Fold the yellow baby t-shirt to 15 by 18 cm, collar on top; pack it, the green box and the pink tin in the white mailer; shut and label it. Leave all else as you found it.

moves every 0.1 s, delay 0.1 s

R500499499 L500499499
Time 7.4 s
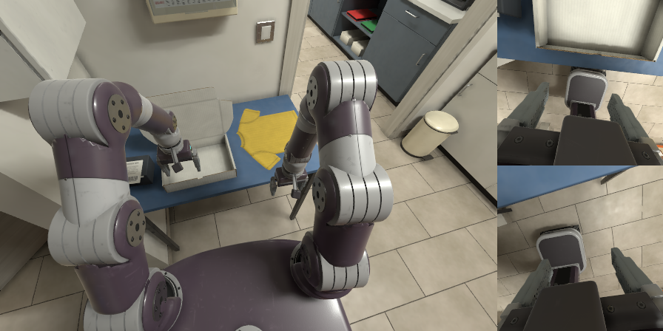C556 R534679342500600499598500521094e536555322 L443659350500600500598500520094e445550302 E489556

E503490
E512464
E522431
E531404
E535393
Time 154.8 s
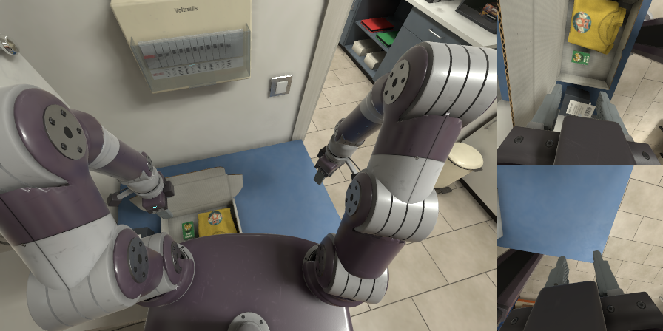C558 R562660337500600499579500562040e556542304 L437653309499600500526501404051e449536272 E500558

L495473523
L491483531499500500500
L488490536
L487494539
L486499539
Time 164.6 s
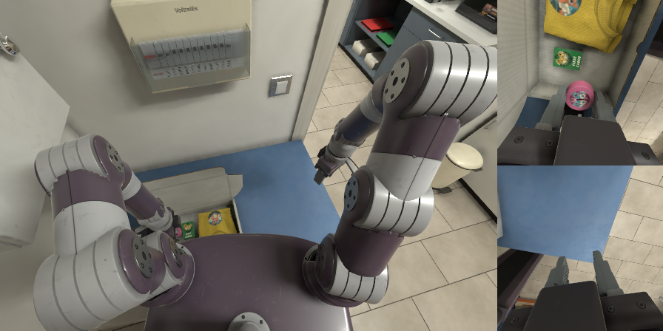C558 R562660337500600499579500562040e556542304 L434697297500600500526500404042e438569290 E500558

L502518487e489517513
L500527487e482526523
Re499502499 L501536487e480537526
Re500500501 L502537489e482541523
Re500499502 L502534492e486539520
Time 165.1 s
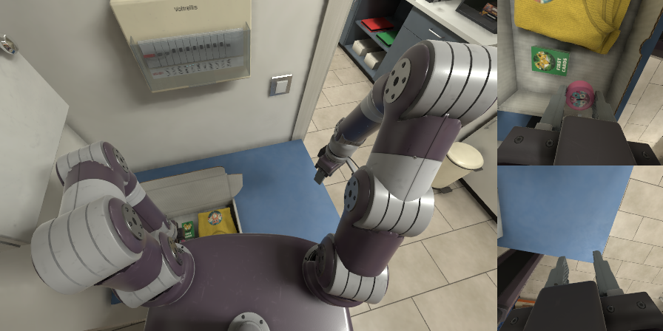C558 R562660337500600499579500562040e556542303 L435712291500600500526500403042e431583297 E500558

Re501500501 L501527495e489532516
L501519497e493523513
L501510498
hold
hold
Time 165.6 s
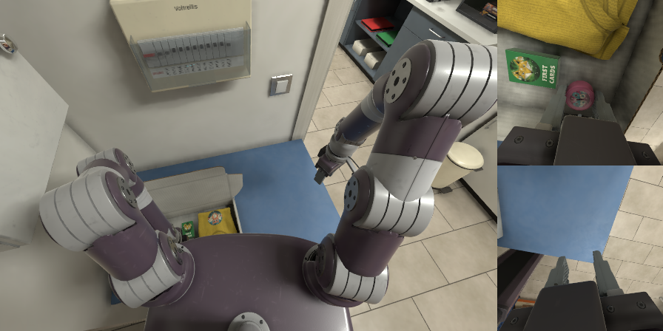C558 R562660337500600499579500562040e556541303 L435723289500600500526500404042e426598304 E500558

hold
hold
L500501500
L500503500
L500504499e496506505
L500504499e495507507
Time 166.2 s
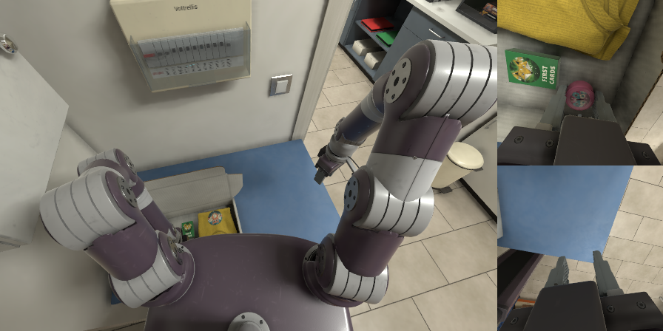C558 R562660337500600499579500562040e556542303 L435723289500600500526500404042e426599304 E500558

L500505499
L500505500
L500504499
L500503499
L500499499
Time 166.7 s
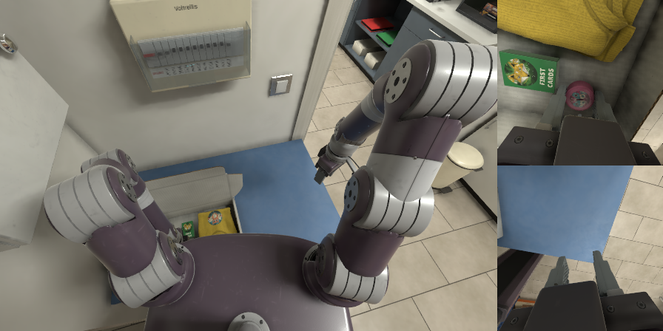C558 R562660337500600499579500562040e555542303 L435726289499600500526500403042e424602306 E500558

hold
hold
hold
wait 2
L500499499500500500512
hold
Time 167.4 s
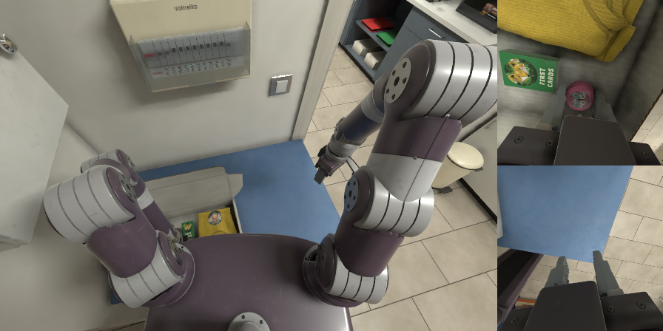C558 R562660337500600499579500562040e556541303 L435726289500600500526500404042e424602306 E500558

hold
hold
L500496499
L501491499
L500483500
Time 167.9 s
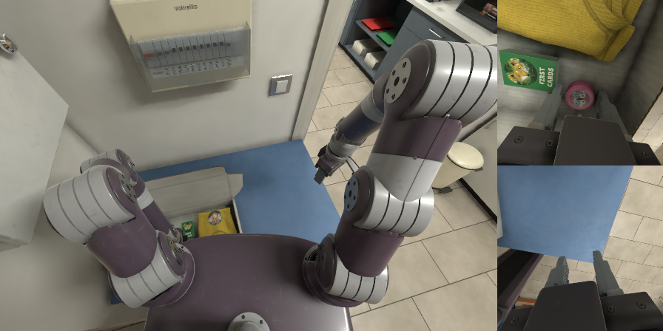C558 R562660337500600499579500562040e556541303 L435724289500600500526500404054e424600306 E500558

L500476500
L500473500
L500473500
L500473502500500499506
L499473504
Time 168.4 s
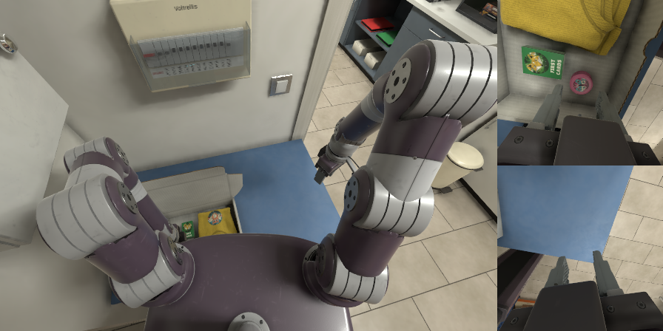C558 R562660337500600499579500562040e556541303 L435713290499600500526500404054e426588304 E500558

L497475506499500500504
L496478507
L496482507
L497486505
L498491503
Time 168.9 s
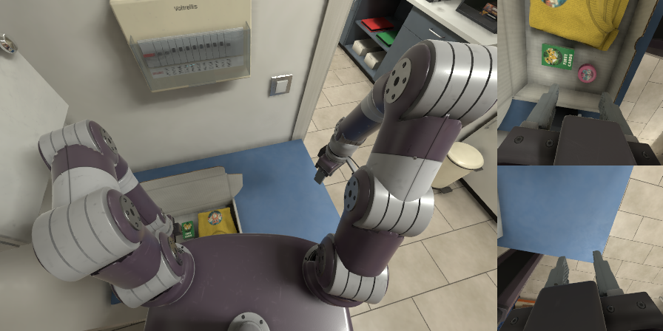C558 R562660337500600499579500562040e555541303 L433700293500600500526500404064e428574301 E500558

L499496501
hold
hold
hold
L500500500
L500500502 B498500502
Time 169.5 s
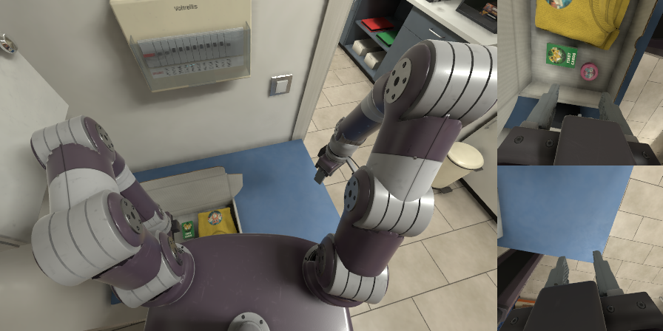C558 R562660337500600499579500562040e556541303 L433698295500600499526500403064e429571301 E500558

L501499505 B496499503
L501499507501501500500 B494499505
L501499509501502500500 B492498507
L501499512500502500500 B490498508
L502499514500502500500 B489498509
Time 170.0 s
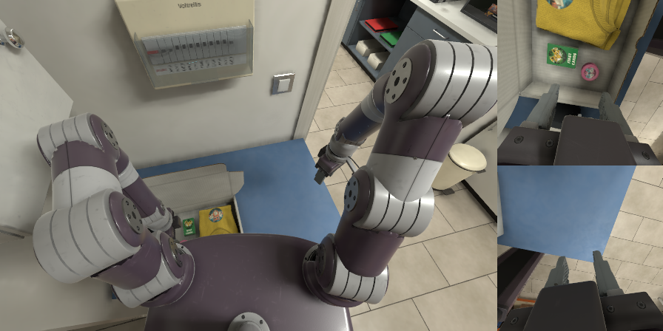C558 R562659337500600499579500562040e556541303 L433698300500600500524500403064e431571303 E500558

L502499517500502500500 B488498511
L502500518500502500500 B487497512
L502500519501502500500 B486497512
L503499520501503500500 B485497513
L503498519500503500500 B485497513
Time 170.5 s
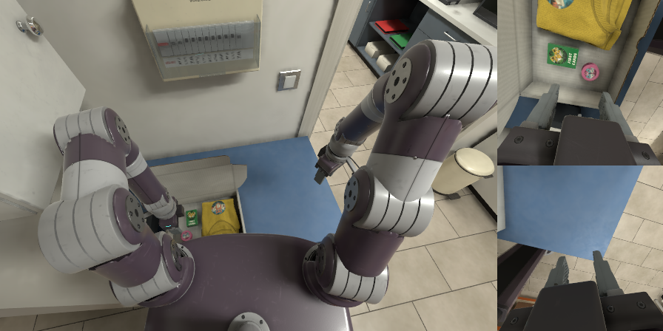C558 R562660337500600499579500562040e556541303 L434698309499600500521500402064e435571307 E500558

L502499520500503500500 B484497513
L503500520500503499500 B484497513
Re501500500 L503499520e505501509 B485497513
Re500500500 L503498518501502500500e503500514 B486497512
L504499518501502500500e503500515 B487497511
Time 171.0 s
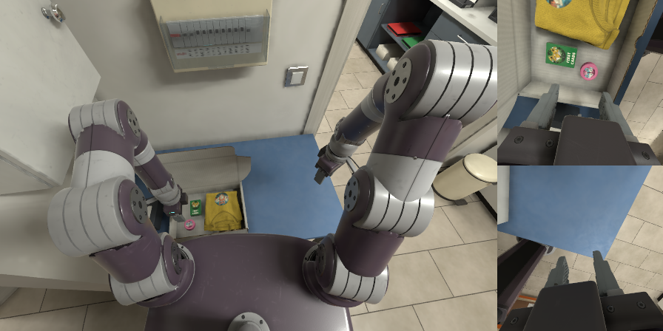C558 R562659337500600499579500562040e556541304 L436698320500600500516500401064e437571313 E500558

Re501498502 L503499516500502500500e503500513 B488498510
Re500500500 L503499514500502500500e502500512 B490498509
Re500501498 L502499511e502500510 B491498508
Re500500498 L502499508500501500500e502500508 B493499507
L501499506e501501505 B495499505
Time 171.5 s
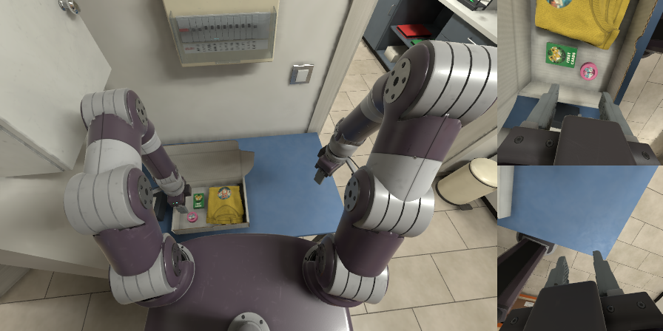C558 R562660337500600499579500562040e556542304 L437698328500600500513500401064e439572320 E500558

Re500500500 L500499503501501500500e501500503 B497499503
L500499502
L501499500500500500500
hold
hold
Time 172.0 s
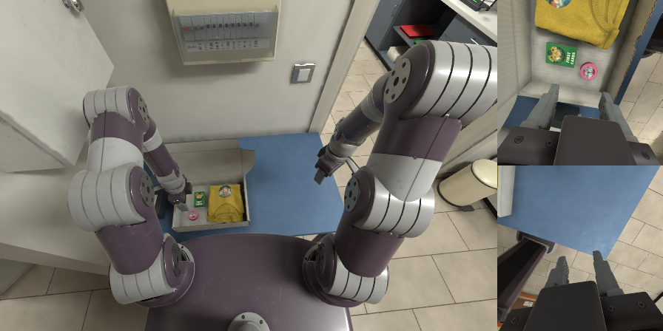C558 R562660337500600499579500562040e555542303 L438698330500600500511500401064e439571321 E500558

hold
B496499503
B484496513
B469492525
B461489531
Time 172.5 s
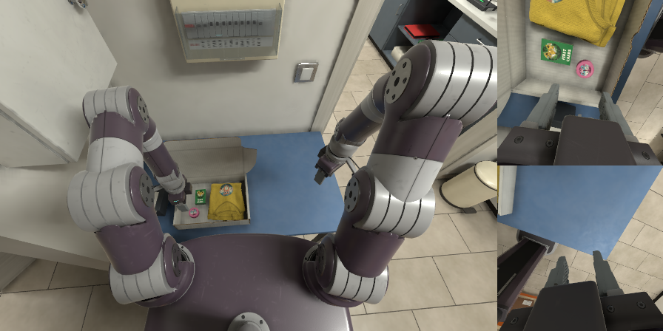C558 R562660335500600499579501562040e556541301 L438699328500600499512499401064e440571320 E500558

B462489530
B472493522
hold
hold
hold
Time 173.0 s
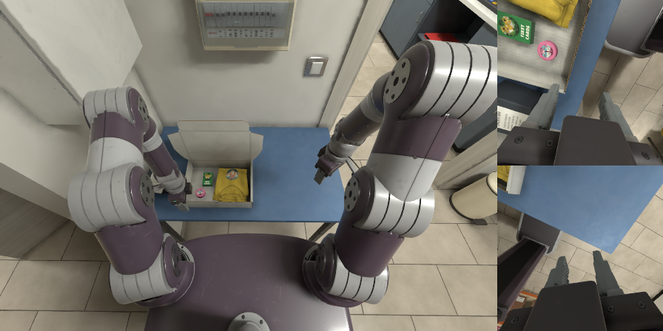C557 R562659338500600500579500562040e555542307 L437698332500600501512501401064e438572325 E500558

hold
hold
hold
hold
hold
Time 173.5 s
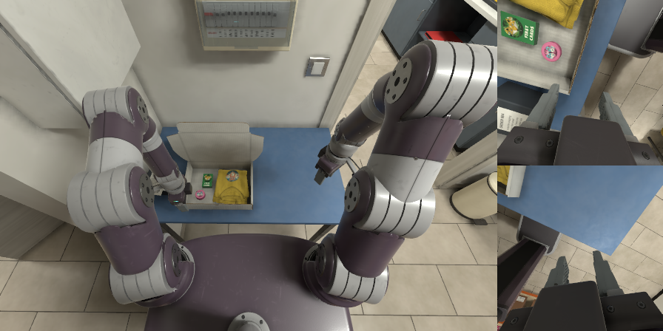C558 R562660337500600500579500562040e555541304 L437698330500600500512500401064e439571322 E500558

hold
hold
L495499504500501500503
Re500500500 L489499510500501500507e493503499
L483500518500502500500
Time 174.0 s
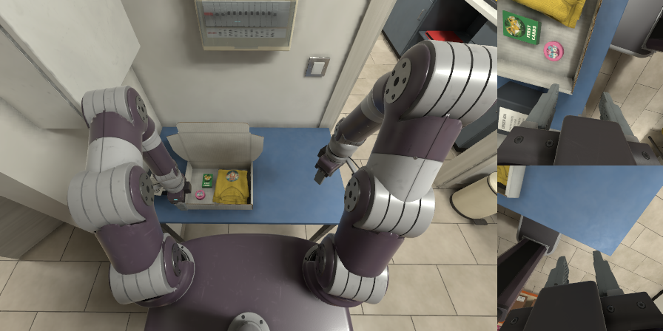C558 R562660337500600499579500562040e555542303 L436698331500600500511500401071e438571321 E500558

L480500524500503500503
L481501527500503500500
L483502527501503500503
L486503527501503501500
L488504528501502501504
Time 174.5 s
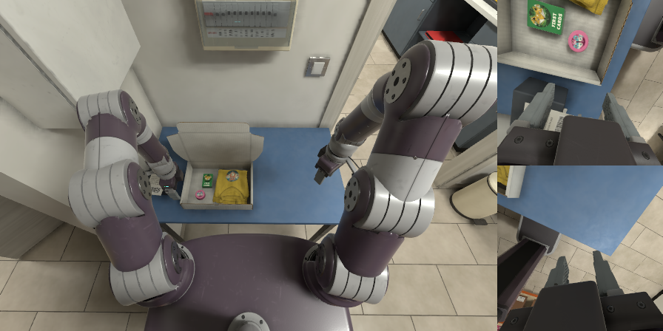C558 R562660337500600499579500562040e556542303 L426700345501600500506500400077e433575323 E500558

L490508529501502500500
L491514529501502500503
L493519524500502500500
L496521517
L499523510501501501500
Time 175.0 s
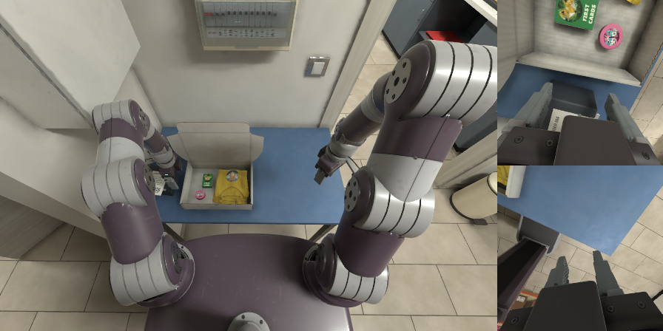C558 R562660336500600499579500562040e556542303 L421709360501600499502499400084e430589330 E500558

L501523504
L501519501
L501514500
L501507499
hold
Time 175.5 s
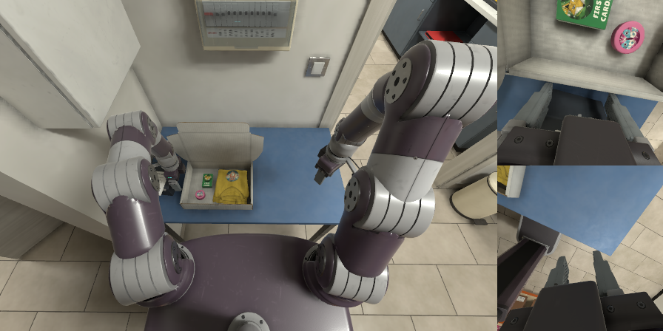C558 R562660336500600499579500562040e556541303 L421718362500600500501500400084e430598332 E500558

L500499499
hold
L501499499
L504499499
L507499499
L511499499
L514499499
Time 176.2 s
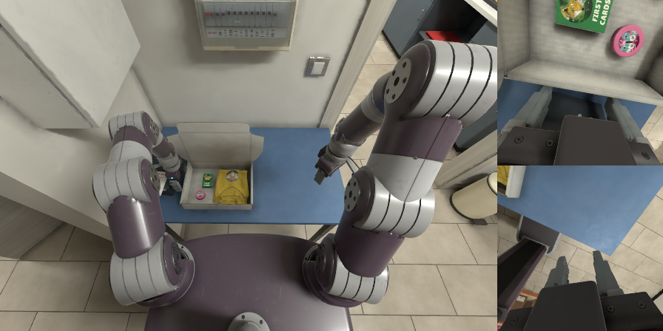C558 R562660336500600499579500562040e556542303 L423718362500600500501500400084e431598332 E500558

L515499500
L515499500
L515499499
L516499499
L516499499500500499500
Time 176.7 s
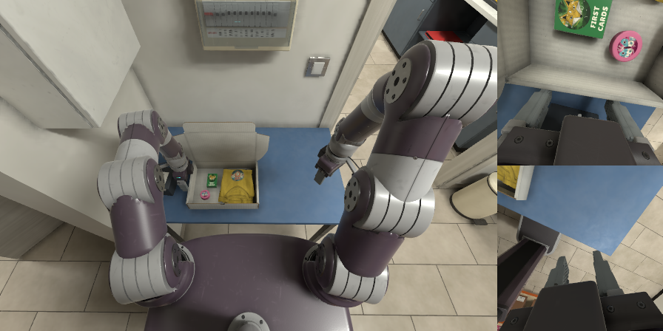C558 R562660336500600499579500562040e556542303 L431718362499600500501500400084e438597333 E500558

L515499499
L515499499
L516499499
L515499499
L515499500
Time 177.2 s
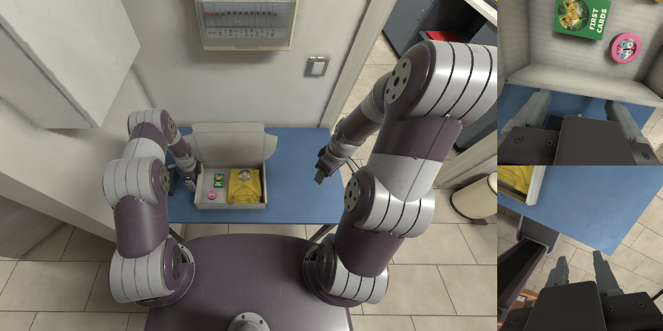C558 R562660336500600499579500562040e556542303 L439718362500600500501500400084e442596334 E500558

L515499500
L516500499
L516500499
L515499499
L515499499
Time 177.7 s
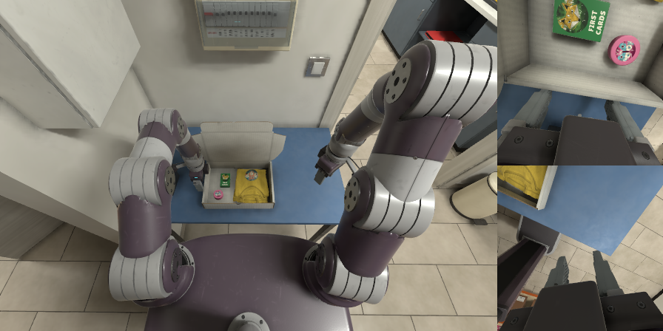C558 R562660336500600499579500562040e556542303 L447718362500600500501500400084e448596335 E500558

L515499499
L514499499
L512499499
L509499499
L507499499
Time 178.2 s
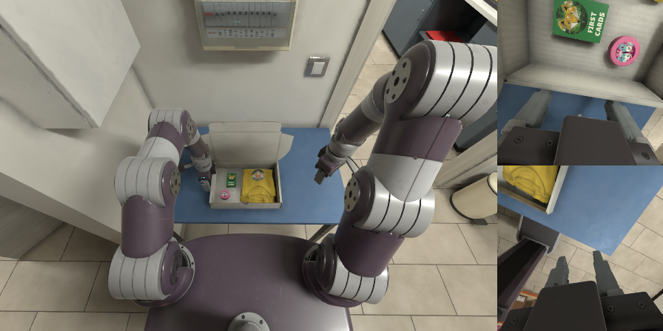C558 R562660336500600499579500562040e555542303 L455718362500600500501500400084e454596335 E500558

hold
hold
hold
hold
hold
R497499505500497500500 L497490500500500500495
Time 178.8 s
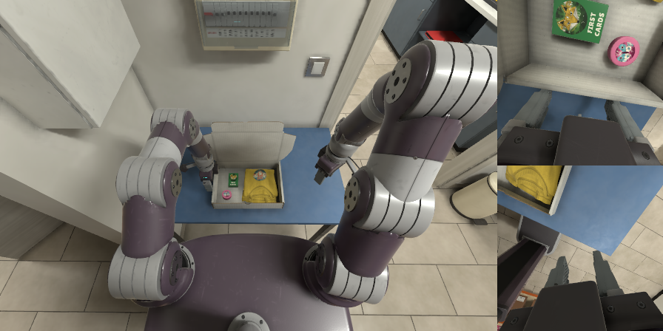C558 R562660336500600499579500562040e555542303 L456718362500600500501500400084e455596335 E500558

R495499513501493501500 L494479500
R492498520501489501500 L492468500501500500495
R489497525501486501500 L492461500
R488497528501484502500 L494456500500500499495
R489498529501484502500 L496455500499500497500
